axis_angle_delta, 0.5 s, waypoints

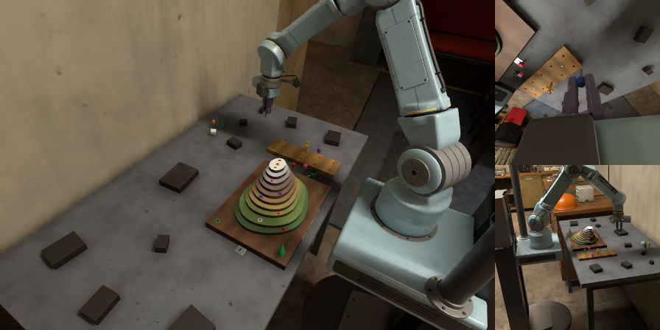R 548 -125 958, 2 -1 -100, 89 -45 2, 11. Base. Camera 164 674 1445, 37 -67 -64, -85 -52 5

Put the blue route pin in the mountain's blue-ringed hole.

position: -9.0 17.1 1.2; rotation: 0.03 0.14 0.99 6.9; gripper: 0.0
